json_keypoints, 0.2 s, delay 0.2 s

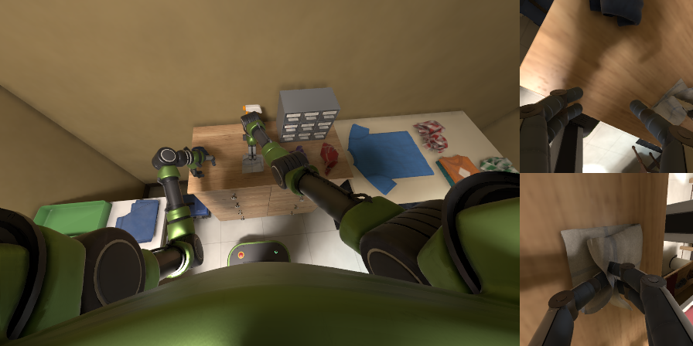R 617 -5 196, -47 2 -88, -88 4 47, 0, tips 0 -2 145, 12 8 148, -12 10 145. L 528 225 255, 11 -18 -98, 52 -82 22, 60, tips 0 39 146, 12 -38 146, -12 -38 146. Base. Camera 97 -4 1015, 45 -4 -89, -8 -100 0
{"right": {"points": [673.5, -7.4, 301.9, 625.8, -5.0, 191.4, 608.2, -4.3, 200.8], "thumb": [0.0, -2.3, 145.3], "index": [11.5, 8.0, 147.8], "middle": [-11.5, 9.7, 144.7]}, "left": {"points": [514.6, 247.2, 372.5, 549.2, 192.5, 263.9, 507.5, 258.2, 246.8], "thumb": [0.0, 39.1, 145.6], "index": [11.5, -37.6, 146.5], "middle": [-11.5, -37.9, 146.5]}, "base": [0.0, 0.0, 0.000]}

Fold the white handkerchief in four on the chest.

{"right": {"points": [659.7, -5.4, 311.0, 636.7, -4.6, 192.6, 613.4, -3.6, 199.7], "thumb": [0.0, -14.4, 144.2], "index": [11.5, 14.0, 145.7], "middle": [-11.5, 16.2, 145.6]}, "left": {"points": [515.4, 247.1, 372.3, 550.0, 192.5, 263.6, 508.2, 258.1, 246.5], "thumb": [0.0, 38.8, 145.8], "index": [11.5, -37.7, 146.5], "middle": [-11.5, -38.3, 146.5]}, "base": [0.1, 0.0, 0.000]}
